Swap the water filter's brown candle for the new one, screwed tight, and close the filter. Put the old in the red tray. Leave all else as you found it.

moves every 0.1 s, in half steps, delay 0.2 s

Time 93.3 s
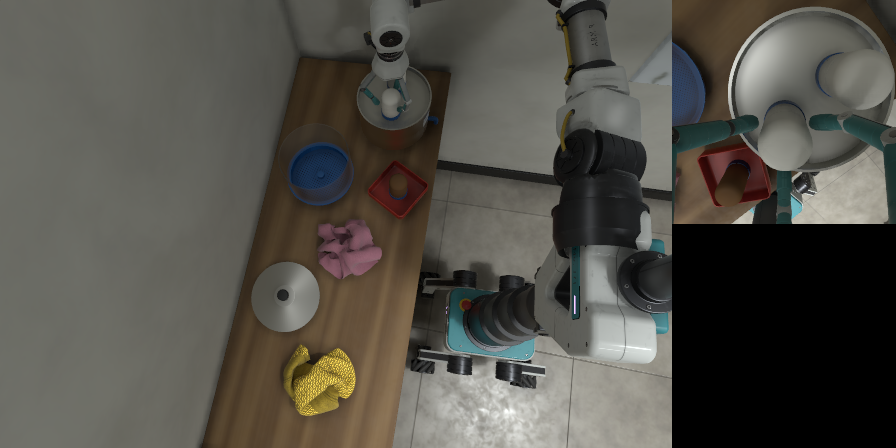C573 R502770413500600500594500534057t500465699i530518700m470517699e590687422

R501498497500340500500
R501498497500340500500
R501498497500340500500
R501496497502340499500
R500496496502340499500
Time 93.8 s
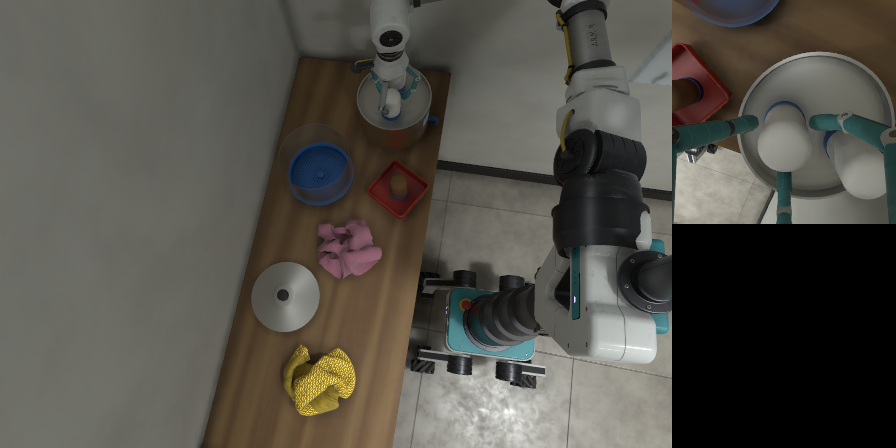C573 R501770413500600500512500599057t500465699i530518700m470517699e590687422

R502496495500340500500
R502496495500340500500
R501498497500348500500
R501498497500390500500
R501498497500436500500
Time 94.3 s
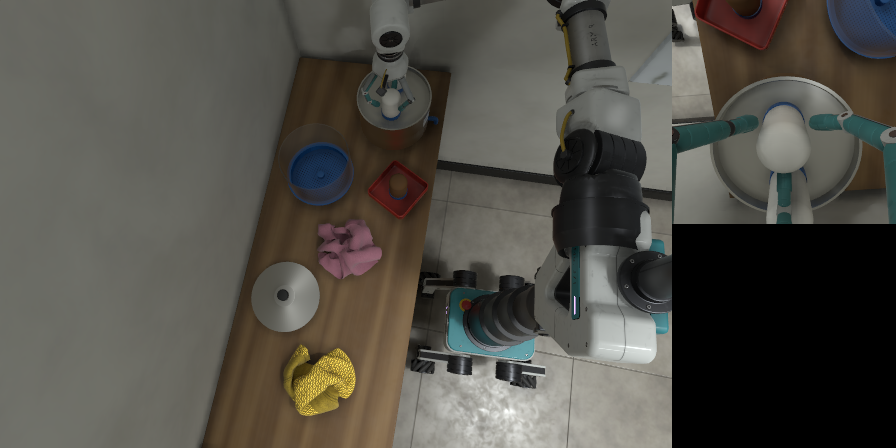C573 R501770412500600500416500555057t500465699i530518700m470517699e590687422

hold
R501496497
hold
hold
hold
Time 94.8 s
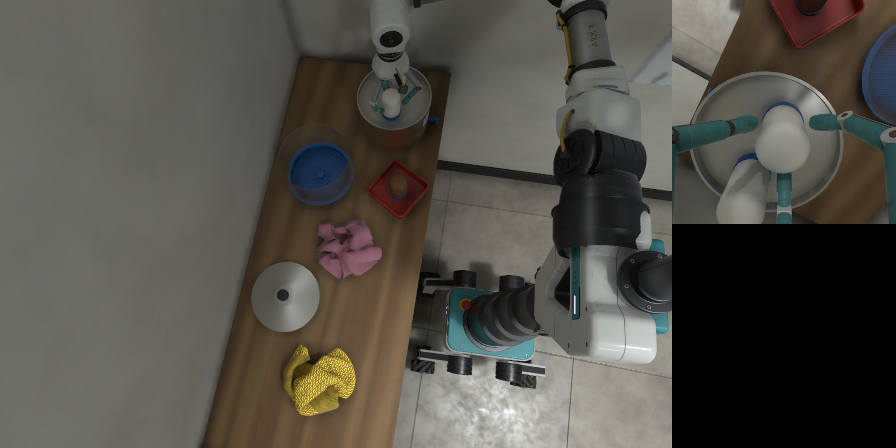C573 R501770412500600500402500519057t500465699i530518700m470517699e590687422

Rt500504501i495497500m504498501
hold
Rt500505500m504497500
Rt500506500i495497500m501499500
Rt500502500i495497500
Ri499499499m502499499
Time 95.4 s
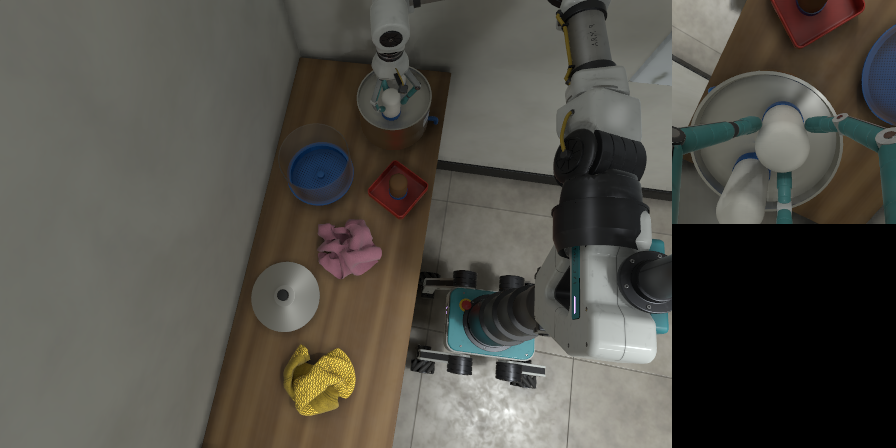C573 R501770412500600500402500519048t500470700i525514700m473516700e590687422

Rt500509498i490494497m512492497
Rt500517495i481489493m522487493
Rt500523492i473485490m528483490
Rt500522493
R501496497500528500500i475485491
R501496497500574500500
R501496497500618500500
R501496497500646500500
